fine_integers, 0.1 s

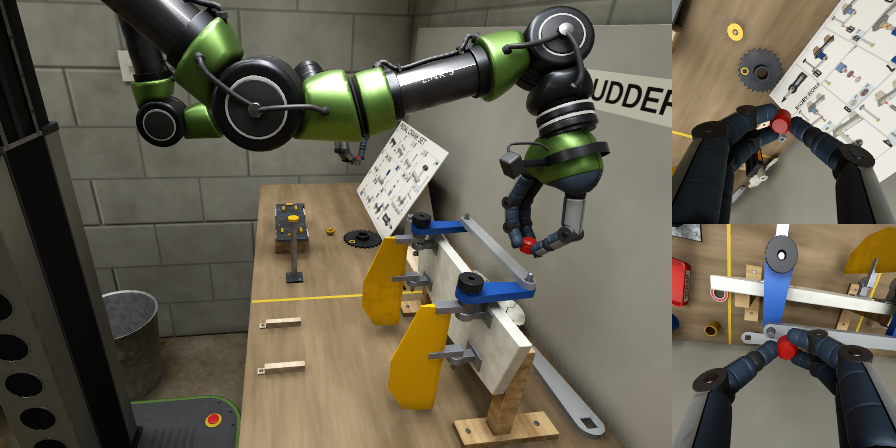R 706 -323 295, -3 10 -99, -25 96 11, 8, tips 0 -13 145, 12 11 146, -12 13 146. L 582 264 243, 33 5 -94, 78 54 30, 8, tips 0 12 145, 12 -15 146, -12 -11 146. Base. Camera 376 -754 539, 14 89 -43, 99 -14 3
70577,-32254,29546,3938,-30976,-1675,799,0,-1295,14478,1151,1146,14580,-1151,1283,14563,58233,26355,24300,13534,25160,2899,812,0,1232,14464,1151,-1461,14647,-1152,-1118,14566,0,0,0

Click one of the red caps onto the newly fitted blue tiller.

70813,-32710,29298,4122,-30998,-1793,0,0,449,13723,1151,117,14134,-1151,-523,13698,58262,23362,26038,14132,24824,2424,0,0,-569,13628,1152,320,13862,-1152,197,13989,-5,-6,-1
